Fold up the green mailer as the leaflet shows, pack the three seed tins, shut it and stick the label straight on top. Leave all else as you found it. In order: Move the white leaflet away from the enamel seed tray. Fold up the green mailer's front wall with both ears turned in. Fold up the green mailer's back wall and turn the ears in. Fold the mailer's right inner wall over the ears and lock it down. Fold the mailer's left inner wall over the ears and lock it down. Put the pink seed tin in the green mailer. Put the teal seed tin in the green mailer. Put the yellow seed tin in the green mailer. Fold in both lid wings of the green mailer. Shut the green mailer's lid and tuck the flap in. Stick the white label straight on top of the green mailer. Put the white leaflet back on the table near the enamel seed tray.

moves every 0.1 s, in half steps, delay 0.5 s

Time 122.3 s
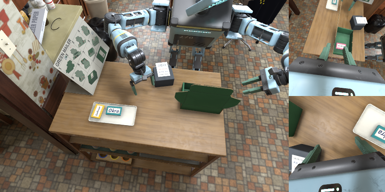C559 R490731394515595473411501455110e451681479 L611688368430571513518500598040e679675428

R412534454499538502500e524516463
R439560467497526501500e516526469
R468548482497514501500e509516486
R492520493e502508494
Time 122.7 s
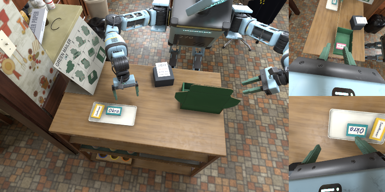C559 R465732381504595470401500489110e454682474 L611689368430571513518500598040e679675428

Re500500500
R502498501500500500500
hold
R501504498500500500489
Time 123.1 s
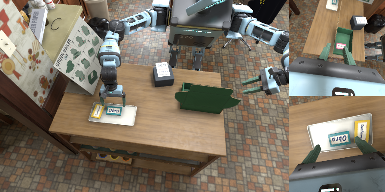C559 R451741374497595469401500510110e457686468 L611689368430571513518500598040e679675428

R500532494
R501558490500502500500
R500562492
R499548496
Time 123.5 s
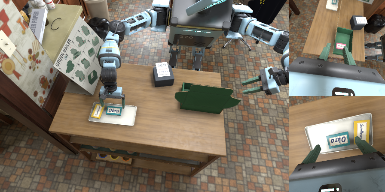C559 R451741374496595469401500511110e457686468 L611689368430571513518500598040e679675428

R499526502
hold
R500500500
R501500498501500498479
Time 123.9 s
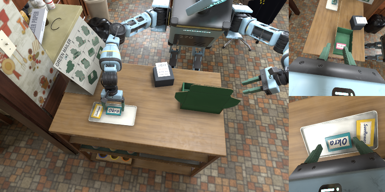C559 R451749373496595469401500511099e458689467 L611689368430571513518500598040e679675428

hold
hold
hold
hold
